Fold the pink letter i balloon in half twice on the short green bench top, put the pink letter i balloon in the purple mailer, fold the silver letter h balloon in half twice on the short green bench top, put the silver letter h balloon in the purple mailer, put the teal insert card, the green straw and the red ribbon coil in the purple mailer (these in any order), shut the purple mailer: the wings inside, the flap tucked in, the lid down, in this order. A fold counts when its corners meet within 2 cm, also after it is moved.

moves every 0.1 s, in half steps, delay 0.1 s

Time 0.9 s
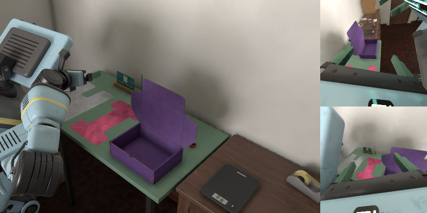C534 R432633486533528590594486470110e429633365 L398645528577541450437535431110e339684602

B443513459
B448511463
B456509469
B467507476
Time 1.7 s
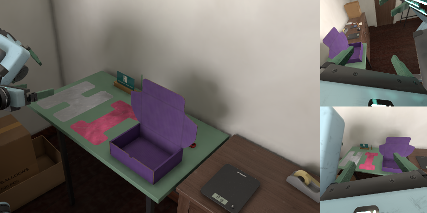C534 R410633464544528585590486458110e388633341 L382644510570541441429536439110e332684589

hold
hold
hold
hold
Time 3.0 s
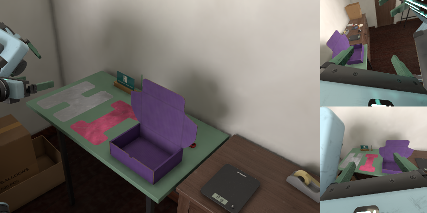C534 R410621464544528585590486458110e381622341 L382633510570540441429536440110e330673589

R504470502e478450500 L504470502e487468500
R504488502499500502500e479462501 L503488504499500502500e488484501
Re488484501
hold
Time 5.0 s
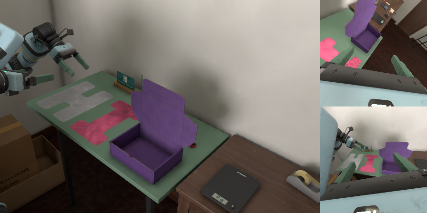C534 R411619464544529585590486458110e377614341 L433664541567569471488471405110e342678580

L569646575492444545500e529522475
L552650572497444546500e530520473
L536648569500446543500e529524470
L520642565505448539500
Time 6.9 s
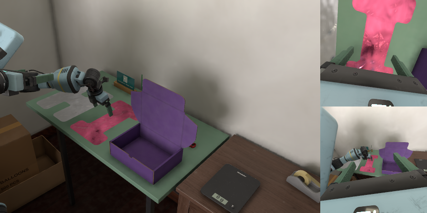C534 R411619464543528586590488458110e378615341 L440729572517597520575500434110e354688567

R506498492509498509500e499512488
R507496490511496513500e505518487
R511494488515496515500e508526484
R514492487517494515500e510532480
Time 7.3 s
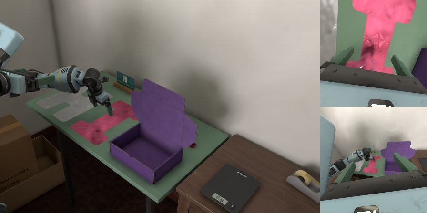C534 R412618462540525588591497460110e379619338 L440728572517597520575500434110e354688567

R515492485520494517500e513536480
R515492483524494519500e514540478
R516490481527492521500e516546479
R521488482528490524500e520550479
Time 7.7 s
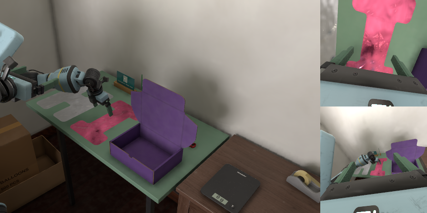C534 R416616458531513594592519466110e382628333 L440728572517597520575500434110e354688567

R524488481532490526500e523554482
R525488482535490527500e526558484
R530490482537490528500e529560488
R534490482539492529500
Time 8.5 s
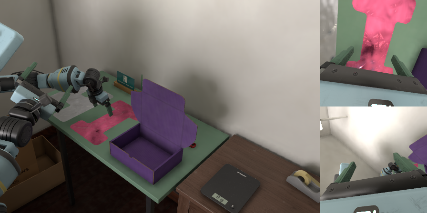C534 R431613450522469593574567505110e397656330 L441729572517597520575500434110e354688567

R550520504537494537500
R552530513533494540500
R552540522530494543500e550562535
R547548536525496542500e550552542
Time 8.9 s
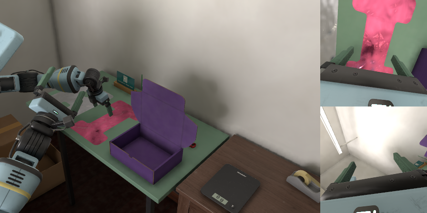C534 R441618452528455585553581525110e407670336 L440729572517597520575500434110e354688567

R542556549521496542500e551546549
R534568561512496542500e549540553
R524578571507496542500e549536557
R512586581501494541500e548532563
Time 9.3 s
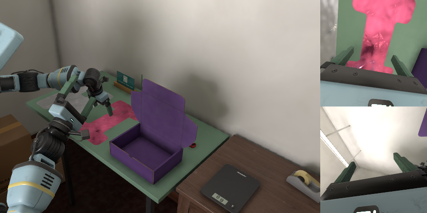C534 R451634465542456579521590538110e419680348 L440729572517597520575500434110e354689567

R499588585494494537500e544528568
R486592587488494536500e541520569
R474598588482494534500e538510570
R464600587477494526500e536504569
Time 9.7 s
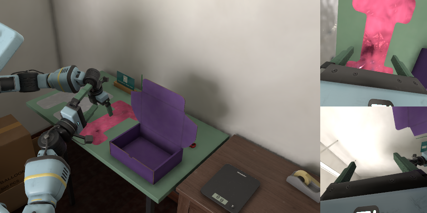C534 R449655485548475584493595532110e428684364 L440728572517597520575500434110e354688567

R454600580475494523500e532502569
R449602572471492521500e527498568
R443600563468492517500e525492565
R442596551467494512500e521490563
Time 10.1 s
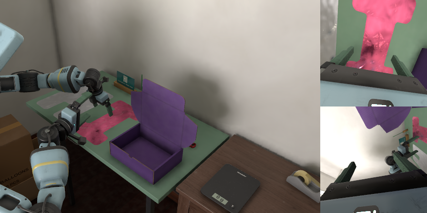C534 R438677501546501589477597511110e434684379 L440729572517597520575500434110e354688567

R442592542466494509500e519490559
R445590532466492505500e513488557
R450584523467494503500e514482550
R455576513469494499500e508484549
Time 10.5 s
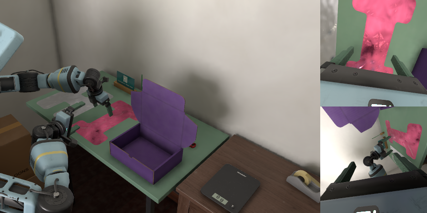C534 R425697509541526588473595485110e437682392 L440729572517597520575500434110e354688567

R461568506471494499500e506482544
R465560502474496498500e506484539
R471552499475496496500e504486536
R478544495479496496500e501488528
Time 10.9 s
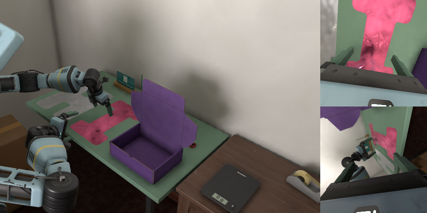C534 R418709509538540583475591467110e439679400 L440729572517597520575500434110e355688567

R482536495484498496500e501490523
R487526495488498498500e500494518
R491518495489498499500e501494512
R496510495e499498506
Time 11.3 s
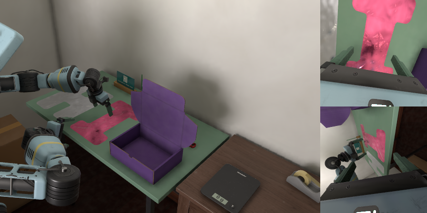C534 R414716508538550578478587456110e439677404 L440729572517597520575500434110e354688567

Re498500504
R499500502
hold
hold
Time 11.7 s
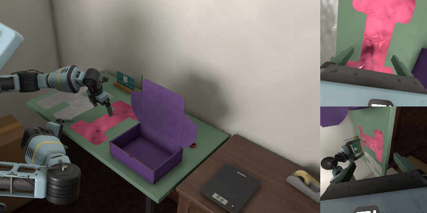C534 R414717508538550578478587455110e439677404 L440729572517597520575500434110e354688567

L503518499500500500486
L508538497500500500460
L513564496500500500462
L517576493500502500471
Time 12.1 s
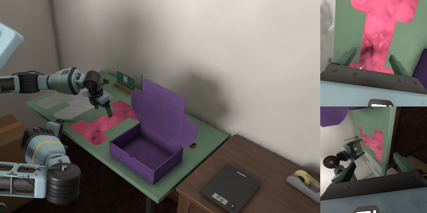C534 R414717508538550578478587455110e439677404 L442736572517597519575500434074e355691564

L512568495
L506546497
L501526498
L498520499
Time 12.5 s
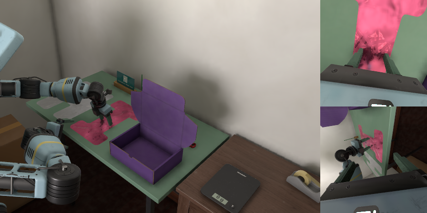C534 R414716508538550578478587455110e439677404 L444746571518596520575500434060e357694561

hold
hold
L490520493
L479518484
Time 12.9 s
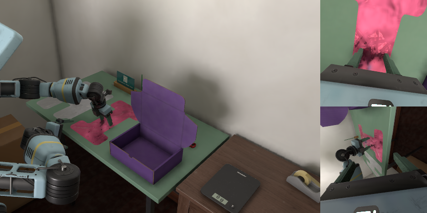C534 R414717508538550578478587455110e439677404 L444746571518596520575500434060e356695561

L465516473
L455512465e461534523
L452508462
L454506463499500502500
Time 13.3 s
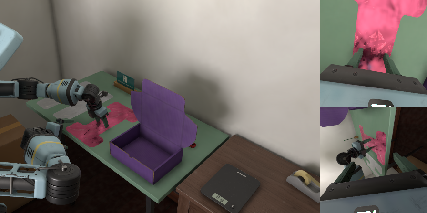C534 R414717508537550578478587455110e439678404 L437746565518596520575500434060e349700566

L463504472
L474502480497500501500
L486492488495498497500
L496478495492494494497
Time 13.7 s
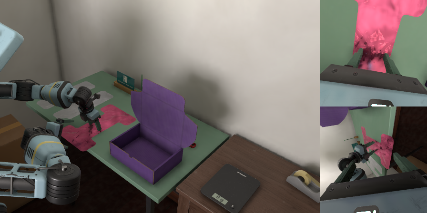C534 R414717508537550578478587455110e439677404 L430746559519596518575498434060e345702569

L501460498487490486500
L500450496482486479500
L490454493480484478500
L480464492480484478500
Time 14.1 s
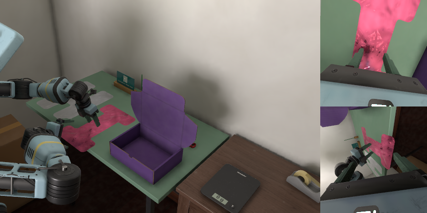C534 R414717508537550578478587455110e439677404 L430737558529595510579483441057e340703573

L465474489479484475500
L454484485479484475500
L447490484480484478500
L446490483480484478500
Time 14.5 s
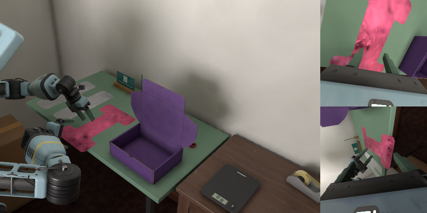C534 R414717508537550578478587455110e439677404 L421732556545589500580460456057e324709578

L446490483480484478500
L447490484480484478497
L447490484478484477500
R500502500500500500495 L446490483478484477500
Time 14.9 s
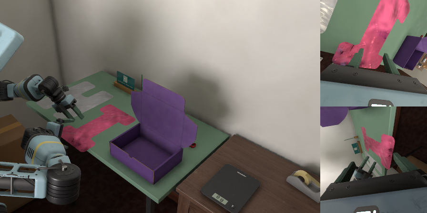C534 R414717508537550578478587455110e439677404 L408730552562578492575439476054e305714581

R499508502500502500500 L447490486481484476500
R501514503501506498490 L447490486481484476500
R499524506501508498500 L447492484478484477500
R498534508501512498485 L452494484480484478500
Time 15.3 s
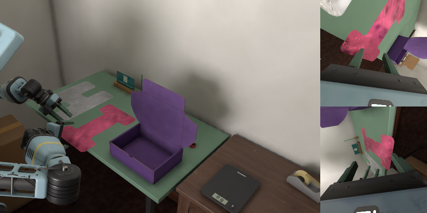C534 R414719509540550577477587456095e438681407 L397728549574566490566425493054e285715580

R499544511501516498500e490538536 L461500484481484476500e418500480
R500552513503518499484e487542538 L471510483479486475497
R500554513503518499500 L480522478478486477500
R499554511501516498489 L486532475480484478500e448560423
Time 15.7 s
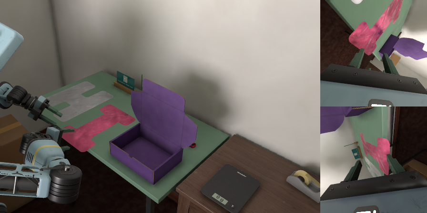C534 R414729511549548573473588460065e435690414 L389729545586550489552415514051e269718573

R499546511501516498500 L488538471480484478500e450574397
R500536509503514499495 L488542471482484479500e452572380
R499526506503510499500 L491534477486488484500e466554397
R500520504500506500500 L497524485492492489500e482532427
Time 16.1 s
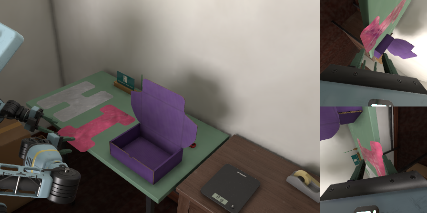C534 R414739514558547567469588465050e432698420 L387737539594534494534412533051e259732550

L501512494496496495500
R499502502 L501504498498498499500
hold
hold
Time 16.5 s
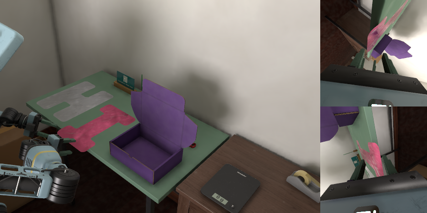C534 R414740514559547566469588465050e431699421 L387739538595531495531412535051e258734545

R508510506 L506510505e505506494
R515520515 L515520515e513512489
R522524523 L522524523e519514490
R526522527 L525522529e523514494
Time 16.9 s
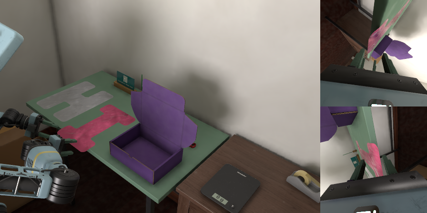C534 R416743516559547566469588465050e430700422 L389742540595531495531412535051e260736544

R525514529 L525516529e524514497
R521506525 L521508525e522512496
R516500517 L514502516e516506499
R511500510 L510500512500498500500e511502506
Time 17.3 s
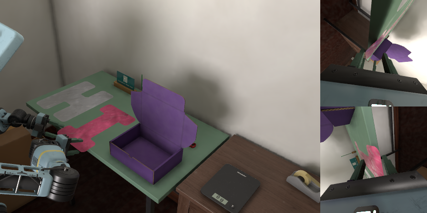C534 R421746522559547566469588465050e430699424 L394744546595531495531412535051e265739543

R506500505 L505502507e504502505
Le502500501
hold
R498502499500500500497 L500500500500500500497
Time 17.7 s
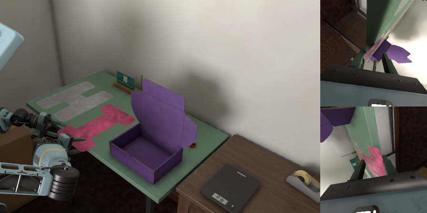C534 R422746523559547566469588465050e430699424 L395744547595531496531412535051e266739544

hold
R500500500500500500497
hold
R500500500500500500497 L500498500500500500497
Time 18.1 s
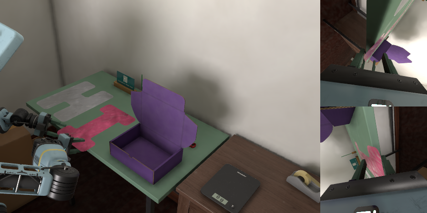C534 R422746523558547566469588465044e430699424 L395745547595531496531412535048e266739544

R500500500
R500500500500500500497 L500500500500500500497
hold
R500500500500500500497 L500500500500500500497
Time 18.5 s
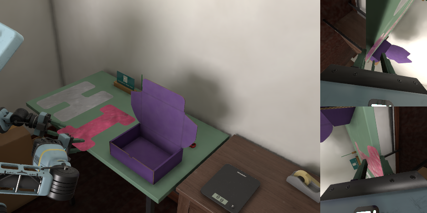C534 R422746523559547566469588465038e430699424 L395744547595531496531412535042e266739544

hold
R500500500500500500497 L500500500500500500497
hold
R500500500500500500497 L500500500500500500497
